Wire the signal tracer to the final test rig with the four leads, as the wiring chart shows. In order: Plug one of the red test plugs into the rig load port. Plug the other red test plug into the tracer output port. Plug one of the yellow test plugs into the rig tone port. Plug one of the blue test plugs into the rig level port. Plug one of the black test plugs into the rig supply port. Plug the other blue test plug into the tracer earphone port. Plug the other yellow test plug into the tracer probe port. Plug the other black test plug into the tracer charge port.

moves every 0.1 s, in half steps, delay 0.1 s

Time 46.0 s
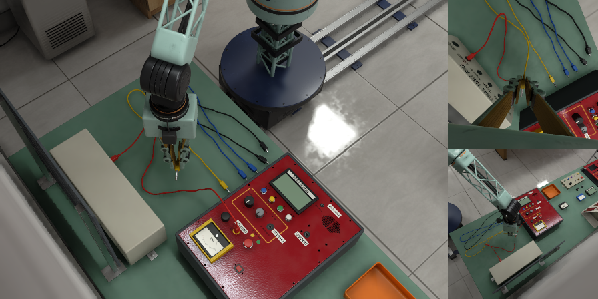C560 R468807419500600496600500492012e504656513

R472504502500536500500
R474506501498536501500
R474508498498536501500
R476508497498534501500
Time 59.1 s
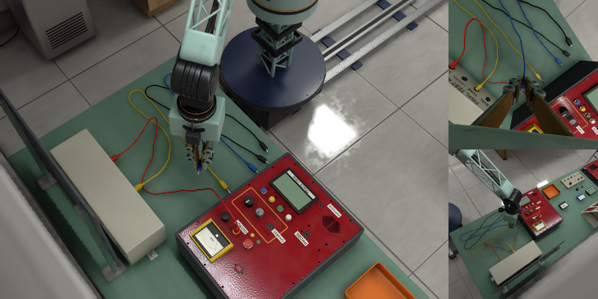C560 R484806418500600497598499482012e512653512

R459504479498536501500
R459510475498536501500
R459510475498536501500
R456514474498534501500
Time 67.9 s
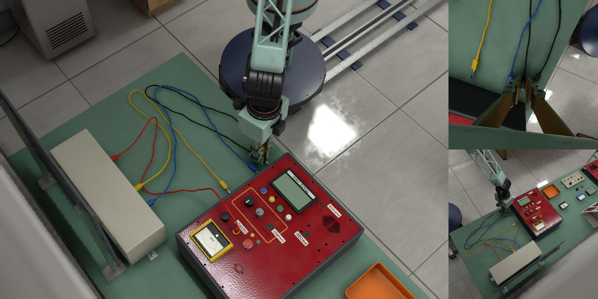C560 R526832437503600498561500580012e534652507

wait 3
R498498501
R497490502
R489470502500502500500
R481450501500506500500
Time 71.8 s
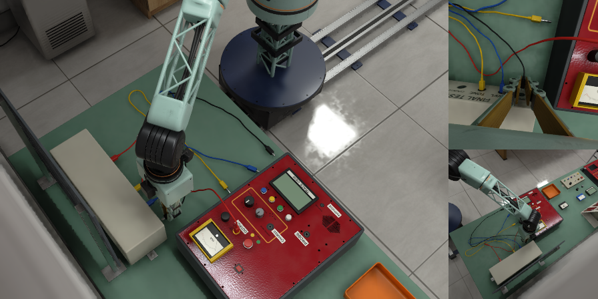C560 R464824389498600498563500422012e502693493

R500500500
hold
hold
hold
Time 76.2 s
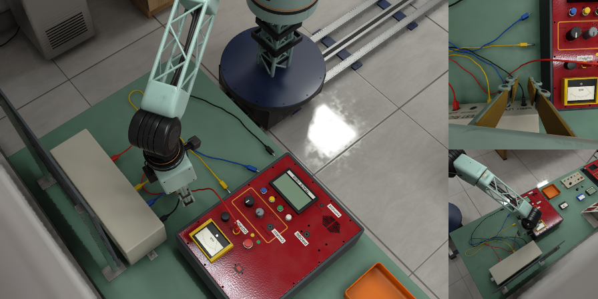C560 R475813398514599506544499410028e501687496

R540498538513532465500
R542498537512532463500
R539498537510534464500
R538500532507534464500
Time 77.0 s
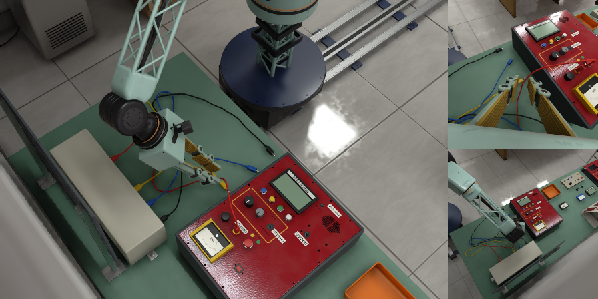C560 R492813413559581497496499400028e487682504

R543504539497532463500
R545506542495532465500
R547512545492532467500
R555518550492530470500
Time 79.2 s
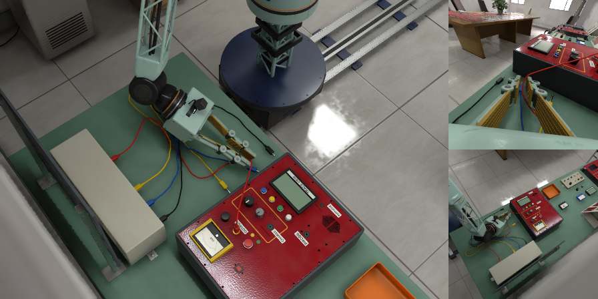C560 R515825430578550463457501410011e477678511

R498500501
hold
hold
hold
R497498499
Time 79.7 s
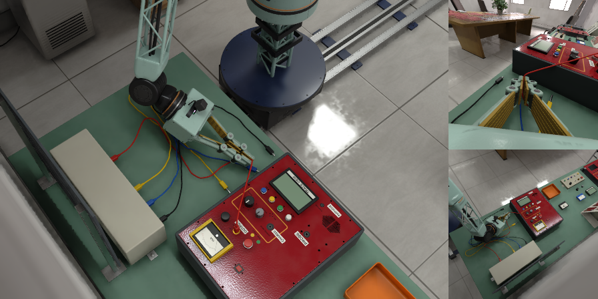C560 R515825430578550462456500410002e477679511

R489498498498502501500
R466494492500506500500
R442490486500510500500
R423486479500514500500
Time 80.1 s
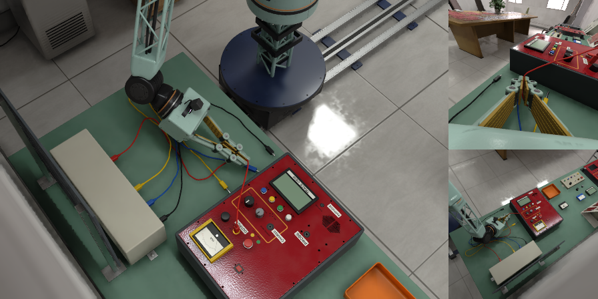C560 R509824429577550460453500412002e476679512

R414486476498518501500
R409490472498520501500
R410496469498522501500
R412506465500522500500
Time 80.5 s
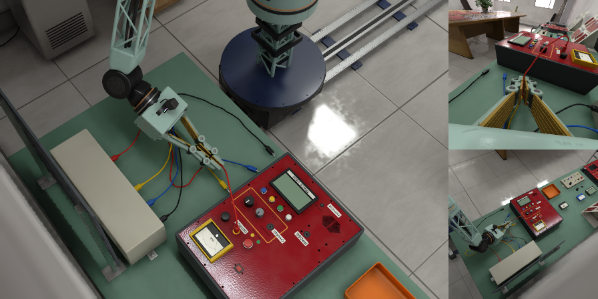C560 R493821424572550452445500417002e468679516

R413512464498522501500
R423514465498522501500
R437512470498520501500
R461508481498514504500
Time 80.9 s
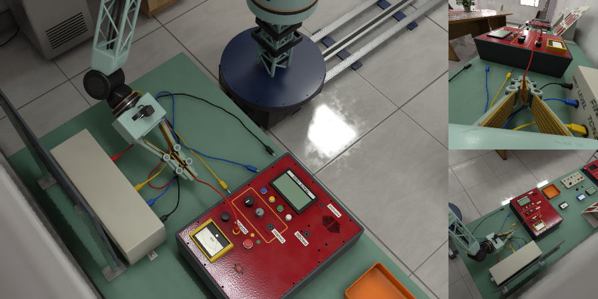C560 R473823416565550442433501426002e461685519

R482504491499508503526
R495502496
hold
hold
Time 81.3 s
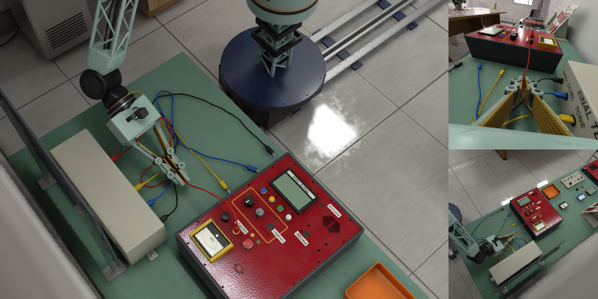C560 R469824414562550439430501429011e459686519

hold
hold
hold
R498496504
R493492507
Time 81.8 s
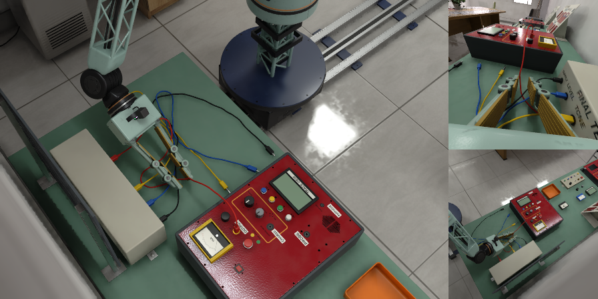C560 R469824415561550439430500429029e459685519

R484482516
R477476523
R480478521
R488490511
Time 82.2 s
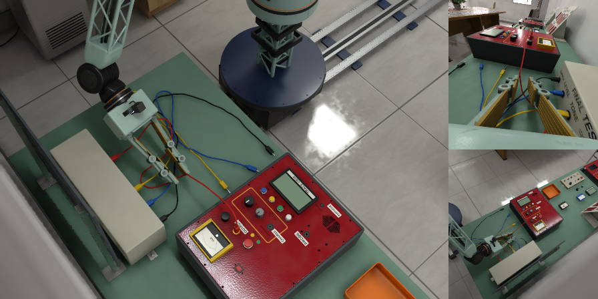C560 R466821418561550439429500429029e458682522

hold
hold
R500500500
hold
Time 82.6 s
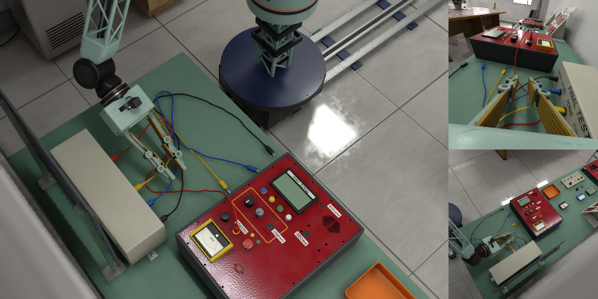C560 R465819419561550439429500429029e457681524

hold
R504496502
R512492504
R537482509500496500500
R563474515500490500500
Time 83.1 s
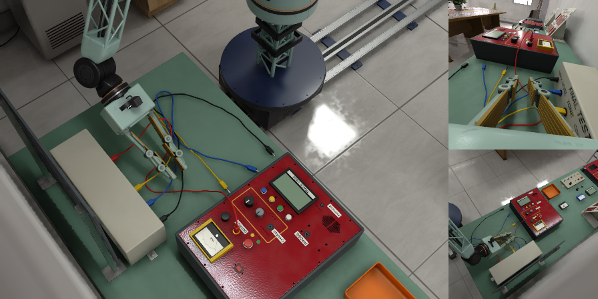C560 R465819419561550439429500429029e458680524

R585474523500484500500
R597482526500478500500
R602492526502474499500
R602498526502472499500
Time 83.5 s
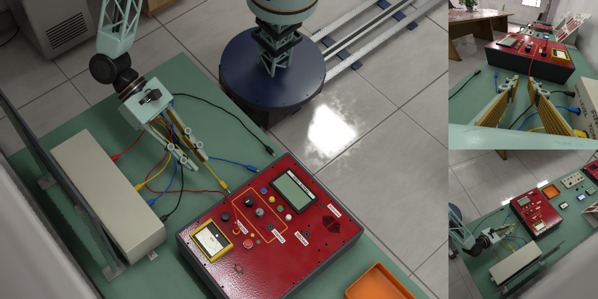C560 R483814424567550445437499423029e465673522

R602510526501472497500
R599520525501474497500
R582536522502480499500
R564544517502488499500
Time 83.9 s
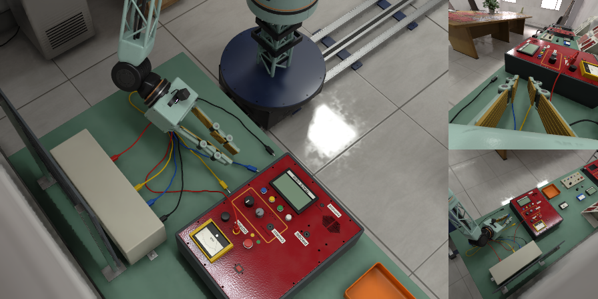C560 R504815429575550457451499413029e474672517

R536534510501494497500
R515518504
R504506502
hold
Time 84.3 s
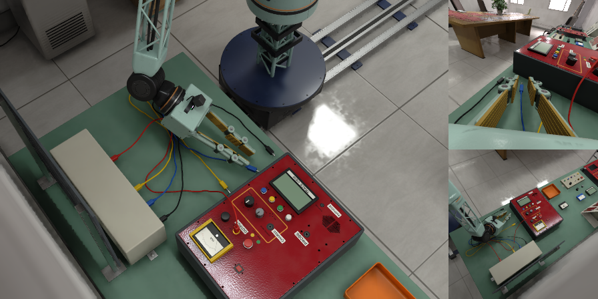C560 R513822432578550462456500410029e477677512

hold
hold
R500504500
R502510499500498500500
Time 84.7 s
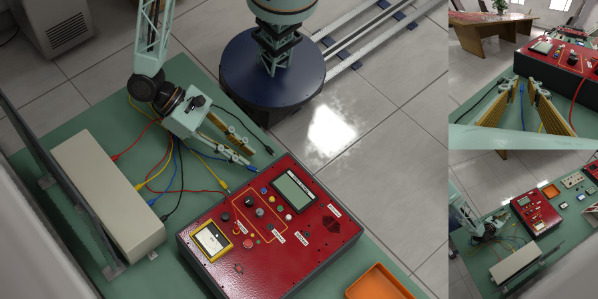C560 R514823432578550462456500410029e477677512

R507524496500496500500
R510536493500496500500
R508538494
R507532496
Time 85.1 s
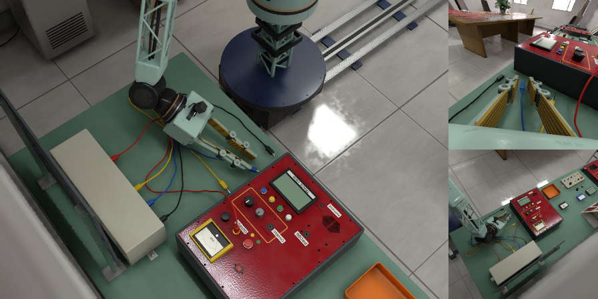C560 R515829431579550464459500409029e477682510

R503520498
R502508499
R500502500501500502500
hold
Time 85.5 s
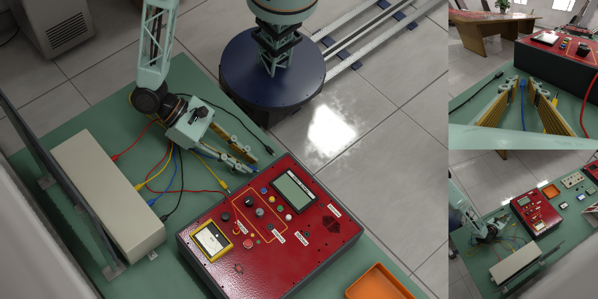C560 R516832430579550464459500409029e476686508

hold
R501498502500500500472
hold
R500500500
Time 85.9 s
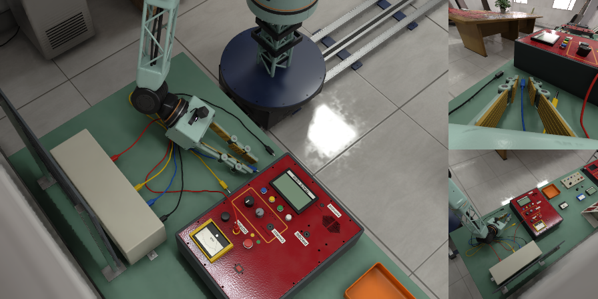C560 R516832430579550465459500409029e477685508

hold
hold
hold
hold
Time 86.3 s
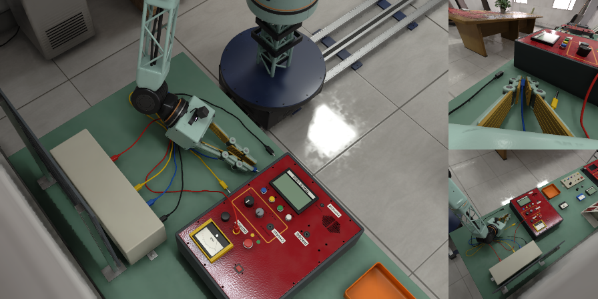C560 R516832430579550465459500409012e477685508

hold
R498496501
R498490501
R494470502499498503500
R489448502502496506500
R489426502506492513500
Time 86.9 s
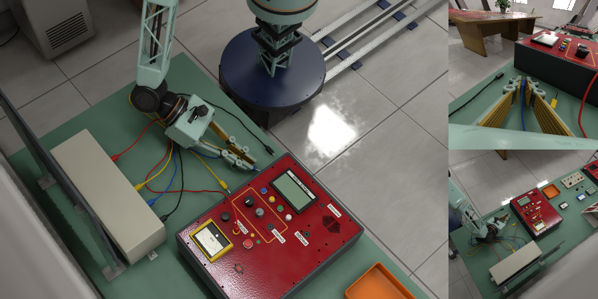C560 R516831431579550464459500409012e477683509

R492416498509486521500
R498420494511480527500
R502426492511480531500
R508436487511480531500
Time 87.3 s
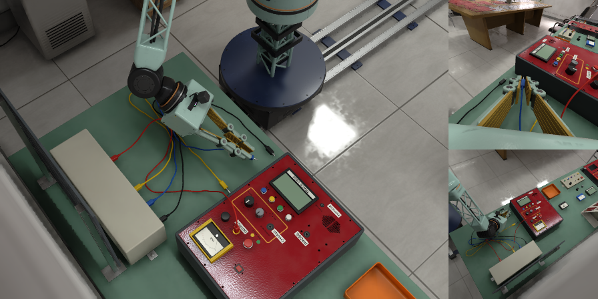C560 R513813430574562473467499406012e485666514

R510438486509480532500
R515444483508480533500
R521448481506480534500
R528454477506480534500
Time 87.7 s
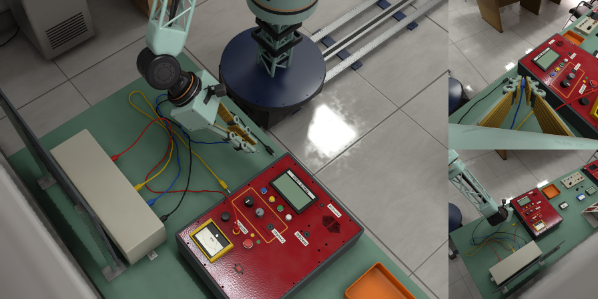C560 R515799428561578488481500402012e499652517

R531462474505480535500
R535468474503480534500
R539472472502482535500
R542480469499482534500
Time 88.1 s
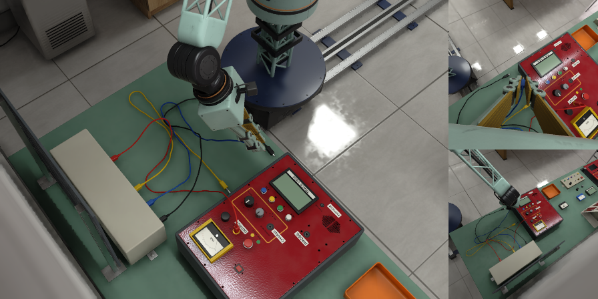C560 R521790423541591498495500400012e515646517

R545484470499482534500
R545492467497482536500
R547496469496480534500
R548498471495480535500
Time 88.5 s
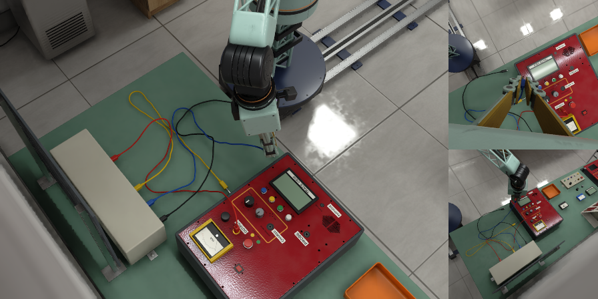C560 R530787416519598502508500400012e531643515

R548502471493482536500
R549506469492482534500
R550508471491480533500
R550510471489480534500
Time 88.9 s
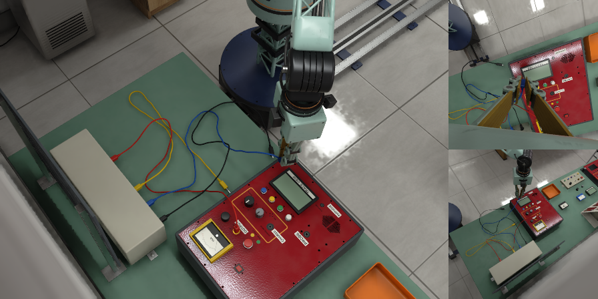C560 R539786411498600500521500402012e548643513

R552512470487480535500
R555514468486480533500
R559518465485480532500
R562524463487482531500
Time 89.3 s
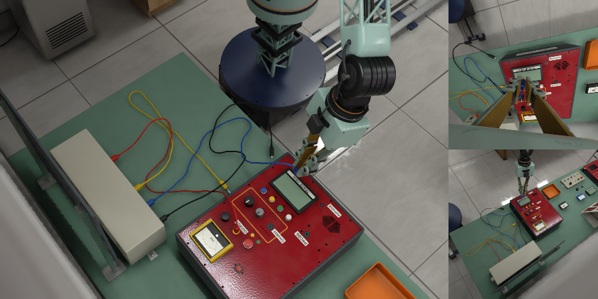C560 R551789404473596490536500407012e564645512

R566530458486484526500
R563538458489488519500
R554540462492492513500
R534534472
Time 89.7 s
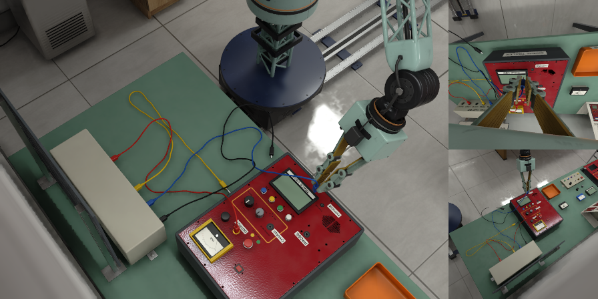C560 R564795395458588479546501411012e579653508

R516520487
R505506497
hold
hold
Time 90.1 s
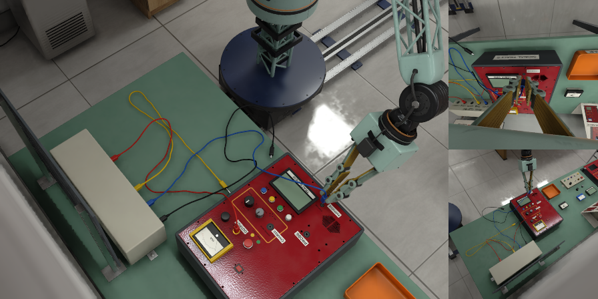C560 R568799391456587477547500412012e583659505

hold
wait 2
R500502500
R501506502
R501510502
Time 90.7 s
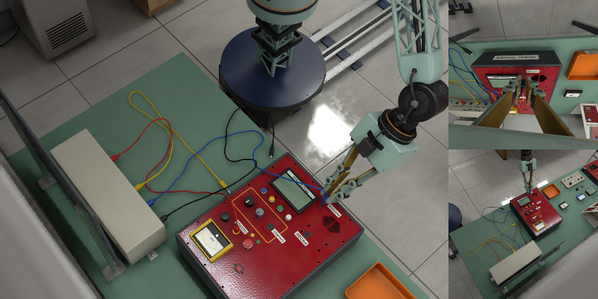C560 R568799391456587476547500412012e583658505

R501510502
R500510500
R500510500
R500510500
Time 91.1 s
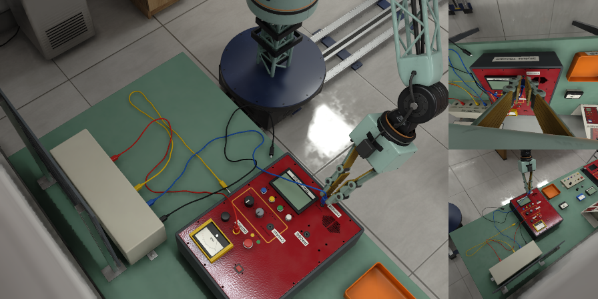C560 R568802392456587476547500412012e584659505

R500510500
R500510500500498500500
R500512500
R500514500
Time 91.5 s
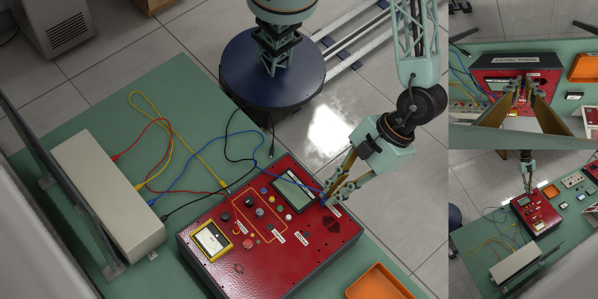C560 R568803392456587476548500412012e584660504

R500516500
R500516500
R500518500
R500522500
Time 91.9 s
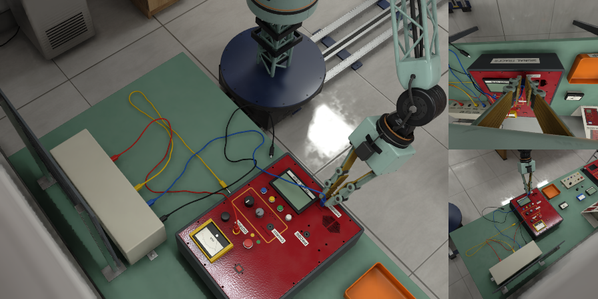C560 R568805392456586476548500412012e584661504

R499524498
R500500500500500500500
R499500498501500497500
hold
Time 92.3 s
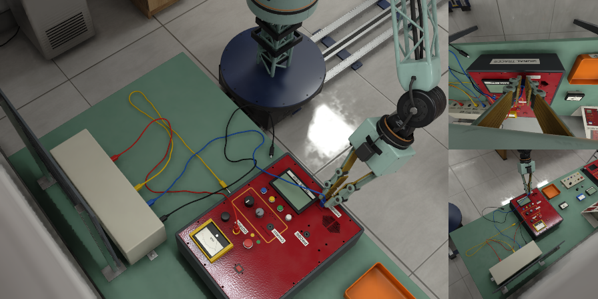C560 R568806392455586475548500412012e585662504

hold
hold
hold
R497500499502500499500
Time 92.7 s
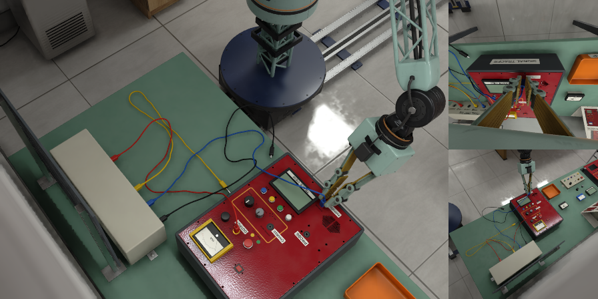C560 R568806392455586475548500412012e584661504

R497498499
hold
hold
R500498500500500500500
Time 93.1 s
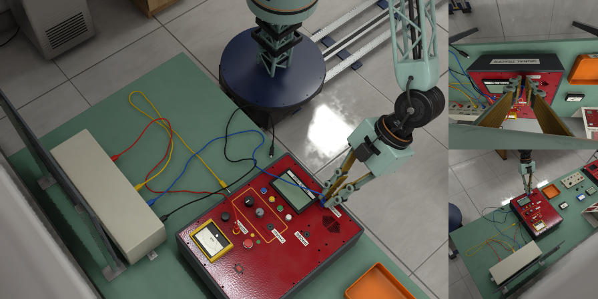C560 R568806392456587476548500412012e584661504

hold
hold
R497500499499500503510
R497500499501500502509
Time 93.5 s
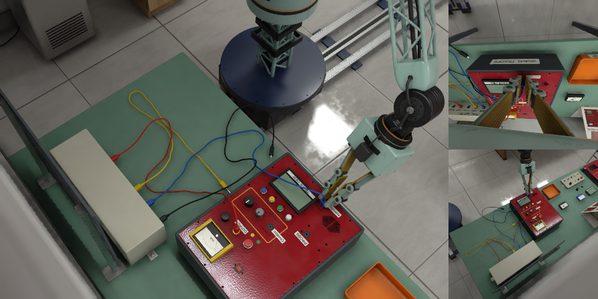C560 R568806392457587476548500412012e584661504

hold
R500500500
R503498501
R503494501
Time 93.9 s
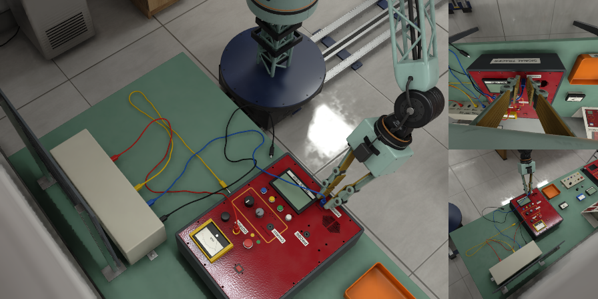C560 R568806392456587476548500412021e584661503

R505484504500500500507
R510458508
R513432513501502497500
R496418519503508491500
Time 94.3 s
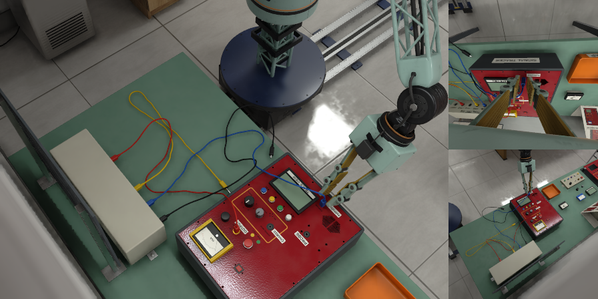C560 R569801392456587476548500412027e584659506

R472420523509516484500
R447434526512524475500
R434454527515530468500
R425472528514534464500
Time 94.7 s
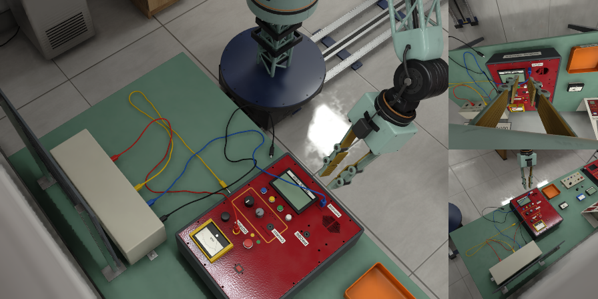C560 R565785397463591483539499408028e576648512

R427484525513534462500
R431492522510532462500
R433496523508532461500
R435500522505534461500
